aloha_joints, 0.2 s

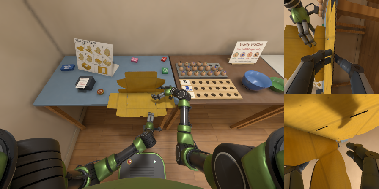R joints 8 6 97 47 -56 -153, 603 -103 886, 19 88 -43, -95 27 14, 79, tips 0 -50 145, 12 46 147, -12 46 146. L joints -59 -13 108 -30 -71 53, 436 -69 826, 96 -17 -21, -20 4 -98, 0, tips 0 8 144, 12 -6 145, -12 -6 146. Torso joints 579. Base. Camera 104 -1 1574, 57 0 -82, 0 -100 0
[-1.029, -0.225, 1.890, -0.517, -1.238, 0.921, 0.00, 0.000, 0.008, 0.144, 0.012, -0.006, 0.145, -0.012, -0.006, 0.146, 0.145, 0.100, 1.699, 0.824, -0.973, -2.666, 0.62, 0.000, -0.050, 0.145, 0.012, 0.046, 0.147, -0.012, 0.046, 0.146, 0.579, 0.000, 0.000, 0.000]

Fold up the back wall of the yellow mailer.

[-1.028, -0.225, 1.892, -0.514, -1.238, 0.918, 0.00, 0.000, -0.017, 0.130, 0.012, 0.017, 0.132, -0.012, 0.015, 0.134, 0.159, 0.183, 1.578, 0.820, -0.995, -2.702, 0.58, 0.000, -0.045, 0.145, 0.012, 0.046, 0.146, -0.012, 0.046, 0.146, 0.579, 0.000, 0.000, 0.000]
